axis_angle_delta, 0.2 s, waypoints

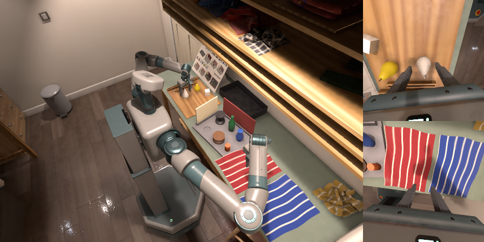R 415 -419 187, 0 0 -100, -2 -100 0, 49. L 469 476 54, -3 17 -98, -99 -13 0, 80. Base. Camera -90 -838 1318, 23 62 -75, 88 -46 -11

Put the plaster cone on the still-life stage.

right position: 0.0 0.0 0.0; rotation: -0.47 -0.83 0.31 0.1
left position: 0.0 0.0 -0.5; rotation: -0.32 -0.95 0.07 0.2
base: 0.0 0.0 0.0
